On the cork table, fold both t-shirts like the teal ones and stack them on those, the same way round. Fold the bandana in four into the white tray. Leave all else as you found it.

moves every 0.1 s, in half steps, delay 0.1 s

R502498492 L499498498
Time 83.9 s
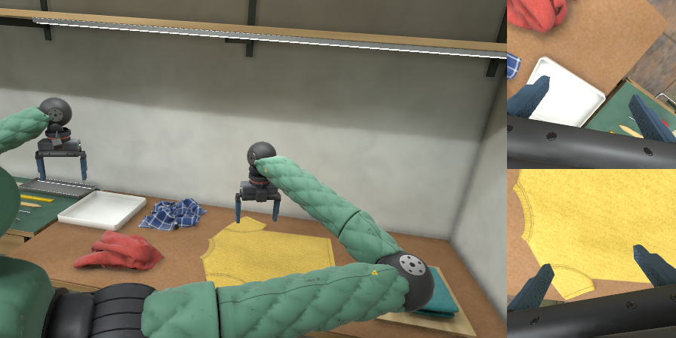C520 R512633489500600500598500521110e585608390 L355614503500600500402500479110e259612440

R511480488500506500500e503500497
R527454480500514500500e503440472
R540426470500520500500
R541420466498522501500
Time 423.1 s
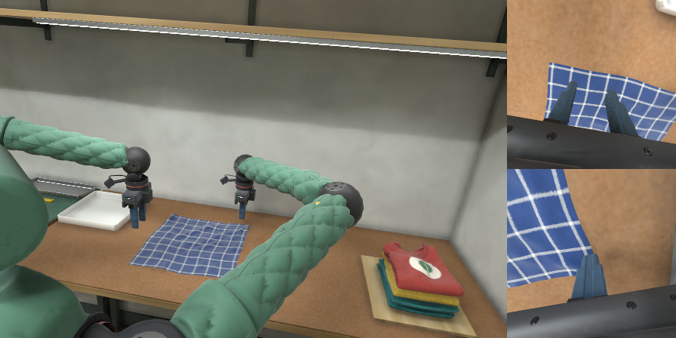C520 R501662545500600500515500599002e559587433 L417645494500600500515500599040e298563459

R506484493 L520508583e546528531
R506484493 L519506585e548526530
R506482491 L517506584e550528530
R506480491 L517506584e552530531
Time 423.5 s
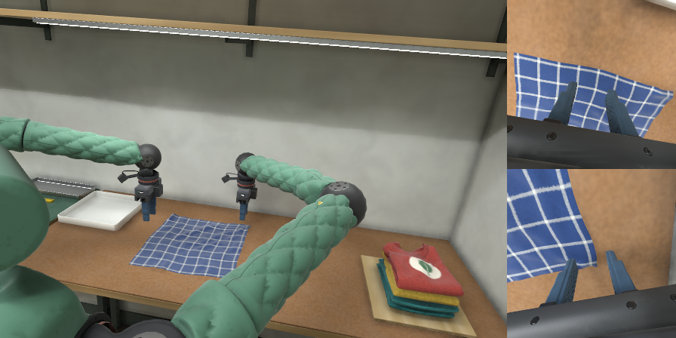C520 R502659544500600500515500599040e560586432 L421647512500600499515501599040e305566464

R506480491 L519506585e556532532
R506482491 L520508583e559534530
R506482491 L519506585e563532529
R504482491 L519506585e565536530
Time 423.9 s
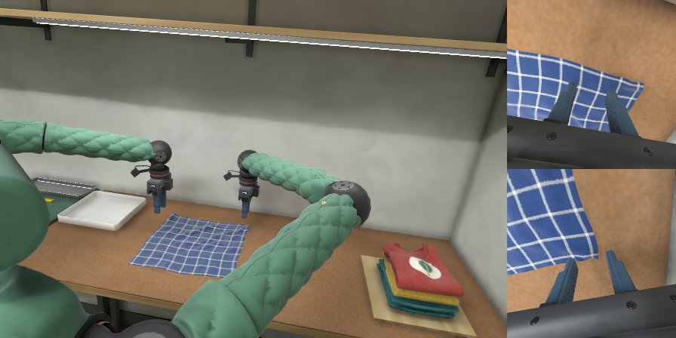C520 R504656542500600500515500599040e562585430 L426649530500600499515501599040e315570469

R504482491 L519506585e567538528
R506484491 L516506580e568540526
L511504548
R500492498 L503498515
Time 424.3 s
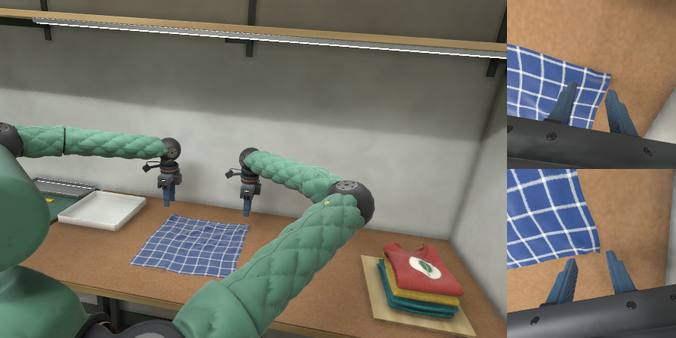C520 R506653541500600500515500599040e563584428 L430652547500600499515501599040e326576473

hold
R497494497
R497500497 L499500498
R498516500 L503516503
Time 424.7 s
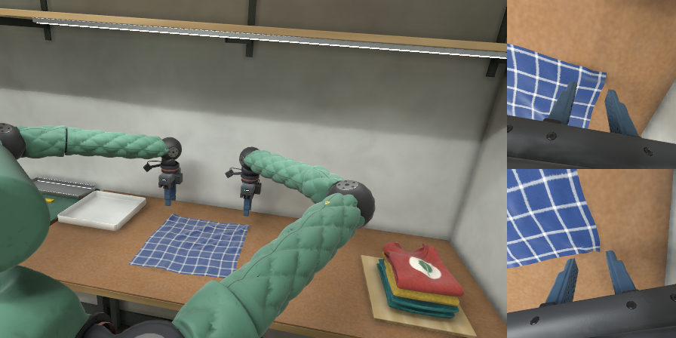C520 R505653541500600500515500599040e564584428 L430651548500600500515500599040e328576474

R496530499e487522520 L508534508
R494538499498500500500e485522521 L510546509498500500500
R495536497e485522521 L508544508
R497530497 L503532503
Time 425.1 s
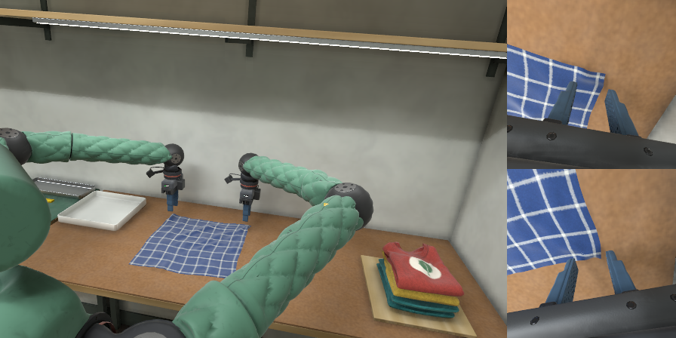C520 R505660541500600499515501599040e563586429 L432659550500600499515501599040e330580475

R497522497 L500522498
R497516497 L499518498
R499516498 L499518498
R500510498 L498512500
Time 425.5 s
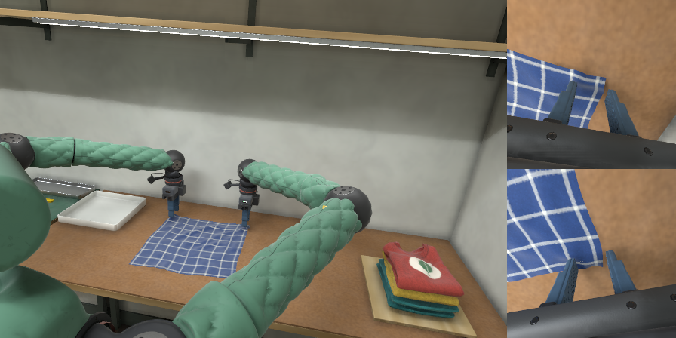C520 R505665541500600499515501599040e563588430 L432665550500600499515501599040e331584476

R500502498
R499496498
hold
hold
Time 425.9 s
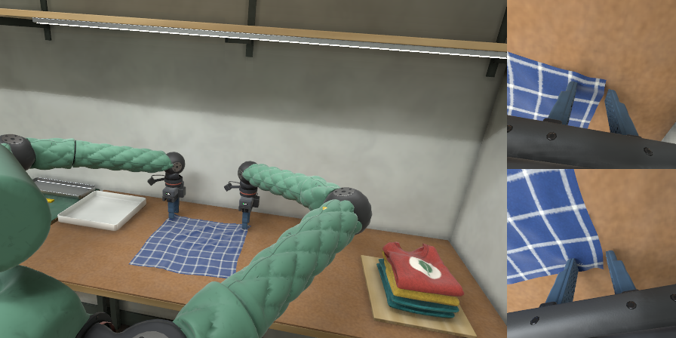C520 R505667541500600499515501599040e563589430 L433666550500600499515501599040e331585477

R498500500 L499502498
R498506500 L499508498e519516507
R499510498 L499512498
R499508498 L499508498
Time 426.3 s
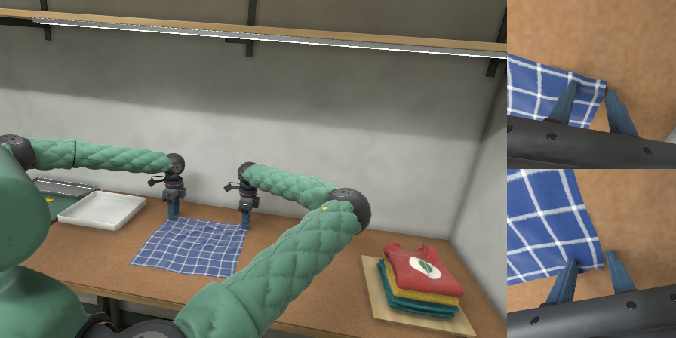C520 R505668541500600499515501599040e563590430 L433668550500600499515501599040e332585477

R499504498 L497504497
hold
hold
hold
hold
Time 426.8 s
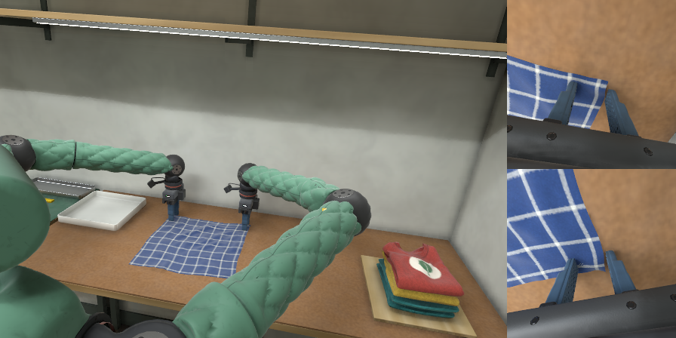C520 R505669541500600499515501599040e563590430 L432669550500600499515501599040e332586477

L498500500
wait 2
R497500493500500500488 L497502493500500500490
R496500489 L496502489500500500490
L496502491500500500490
L497502495500500500490
